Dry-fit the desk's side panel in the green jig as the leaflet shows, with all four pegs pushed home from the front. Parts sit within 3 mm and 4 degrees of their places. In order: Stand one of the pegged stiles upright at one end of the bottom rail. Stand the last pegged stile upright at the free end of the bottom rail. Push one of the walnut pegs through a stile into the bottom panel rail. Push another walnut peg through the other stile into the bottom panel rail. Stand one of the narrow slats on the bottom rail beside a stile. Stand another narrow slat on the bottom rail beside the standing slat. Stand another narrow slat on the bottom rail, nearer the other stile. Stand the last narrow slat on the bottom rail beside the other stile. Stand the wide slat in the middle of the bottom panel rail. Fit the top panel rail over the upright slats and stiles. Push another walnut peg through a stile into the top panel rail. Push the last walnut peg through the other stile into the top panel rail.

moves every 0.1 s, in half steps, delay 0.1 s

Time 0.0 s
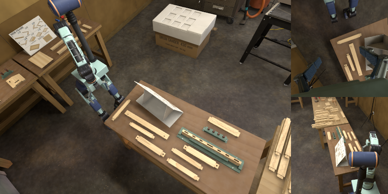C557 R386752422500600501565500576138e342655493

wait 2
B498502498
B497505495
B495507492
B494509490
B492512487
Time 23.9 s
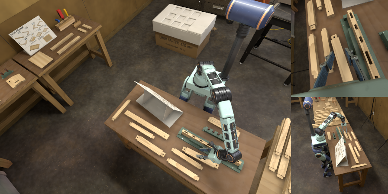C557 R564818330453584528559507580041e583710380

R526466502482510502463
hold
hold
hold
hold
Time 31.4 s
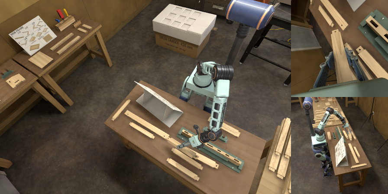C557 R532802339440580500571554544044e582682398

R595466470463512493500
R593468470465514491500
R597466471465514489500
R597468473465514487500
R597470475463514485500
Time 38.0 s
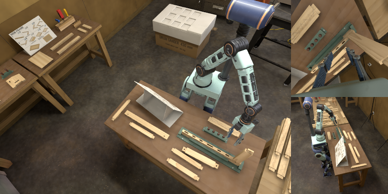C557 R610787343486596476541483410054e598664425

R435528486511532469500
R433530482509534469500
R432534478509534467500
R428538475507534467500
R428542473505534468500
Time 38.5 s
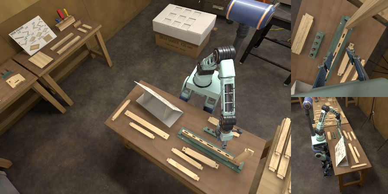C557 R592795339511599487506486401054e581668414

R430544472503536468500
R430548472503536468500
R428550473501534468500
R432556476497534468500
R436562480495534467500
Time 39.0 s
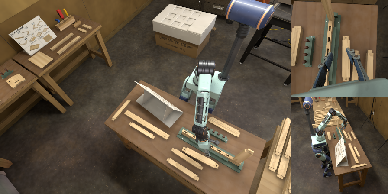C557 R573807331536592483470494405054e558681404

R457566490494526473500
R480566496496518482500
R500558496497510492500
R509548495
R508526497
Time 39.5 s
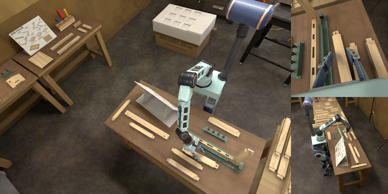C557 R563824327550582471449501414054e537698401

hold
hold
hold
hold
R504500498
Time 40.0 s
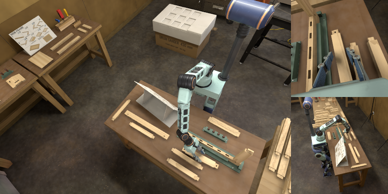C557 R565828327549582471449500414054e536700400

R508502497500498500500
R511508495
R511516495
R509522495
R509526495
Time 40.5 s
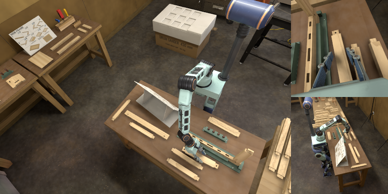C557 R567830326550582471450500413054e537701399

R506524497
R504516496
R502508498
hold
hold
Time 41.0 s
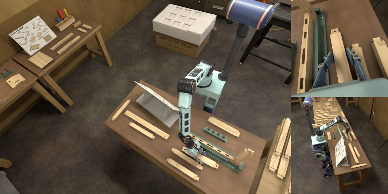C557 R568835325550582471450500413054e536705396

R500498500500500500460
R500498500500500500460
R500500500500500500460
R500500500500500500460
R500500500500500500490
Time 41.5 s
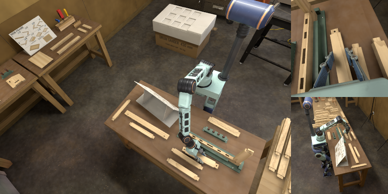C557 R568834325550582471450500414044e536705397

R500500500500500500490
R500500500500500500490
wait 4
R500474500
R500446500
R496428498498498502500
R490428495498496504500
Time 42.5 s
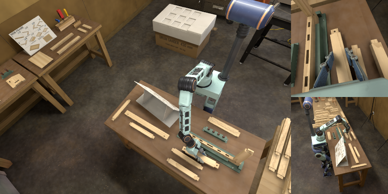C557 R568829325549582471450500414044e537701398

R477430490493490507500
R467436487491486509500
R475462490493490507500
R490488495
hold
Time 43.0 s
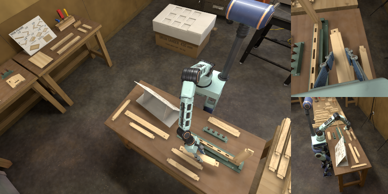C557 R562812323547583470457492410044e542690403

hold
R474474494491490509500
R449450487482480520500
R437442486477474528500
R435448486475472532500
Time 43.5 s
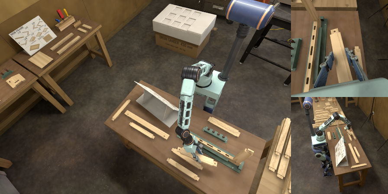C557 R557807321543584468465483408044e542687406

R437456488477474536500
R442464493479476536500
R456476496481482530500
R470486497488488521500
R482492498495494512500
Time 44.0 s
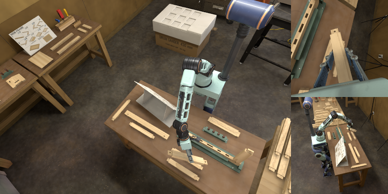C557 R541796318525587457496457410044e543680414

R494496499498498504500
hold
hold
hold
B494500500
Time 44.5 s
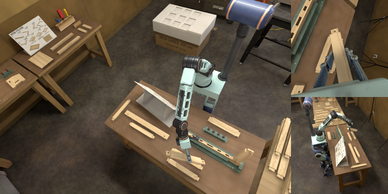C557 R539796318522587455501454411044e543679415

B483500500
R502496502500500502500 B471501500
R502496502 B460501500
B451501501
B445501501
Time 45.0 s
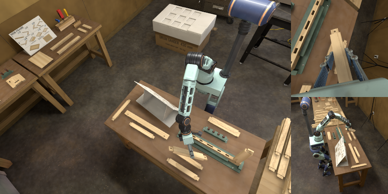C557 R545796327521587456502454411044e550679424

B440501501
B436501500
B435501500
B438502501
B441502501
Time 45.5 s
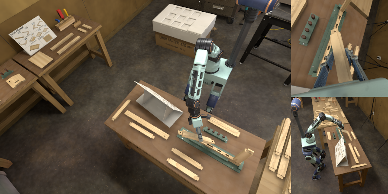C557 R564795356521587455502454411044e568679452

B447501500
B453501500
B464501501
B474500501
B486500500
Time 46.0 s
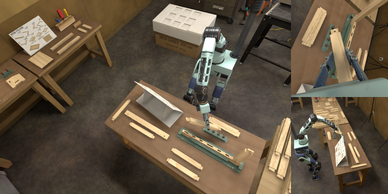C557 R580795378521587455502454411044e584679475

hold
hold
hold
hold
hold
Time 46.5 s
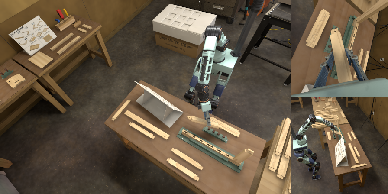C557 R581796381521587456502454411044e585679478

hold
R484488499495496508500
R468478495490492517500
R468478495488488527500
R478484494485484535500
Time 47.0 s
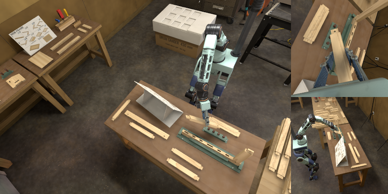C557 R577793380516586452509450414044e585678479

R480490496482482541500
R474492500482484543500
R468494503486486541500
R466492503488486541500
R460494502490486545500
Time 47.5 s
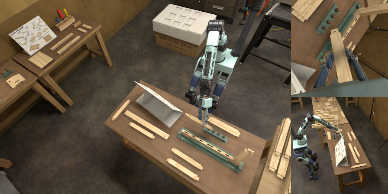C557 R570791380492580440542448426044e589673483

R457494504492486545500
R454492502494486546500
R452492502498488544500
R452492500500488544500
R454490496502488546500
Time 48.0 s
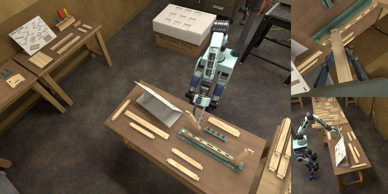C557 R557789380470568433570468436044e595673480

R459492492506488545500
R467498485508488541500
R476510478507492531500
R484520476504496518500
R493514487501498508500
